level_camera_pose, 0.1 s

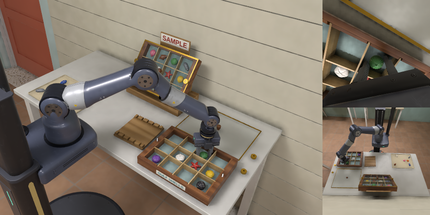R 229 1010 972, 0 100 0, 99 0 12, 45. Base. Camera 1840, 2 61 79, 100 -3 0
R557753493500600500599500512045 B500500500

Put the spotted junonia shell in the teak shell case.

R557748493
